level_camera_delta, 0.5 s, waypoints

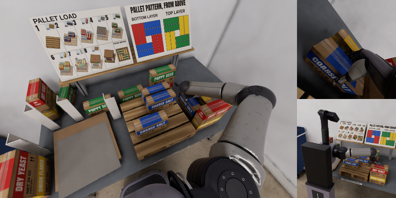R 278 633 469, 0 100 0, 93 0 38, 74, tips 13 -4 105, 17 83 105, 3 83 106, -11 83 102. Base. Head -23 53. Camera 730, 0 80 60, 100 0 0

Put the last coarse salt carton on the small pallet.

R498502500500500500465t500514500i500490500m500491499r500487500 B500500500
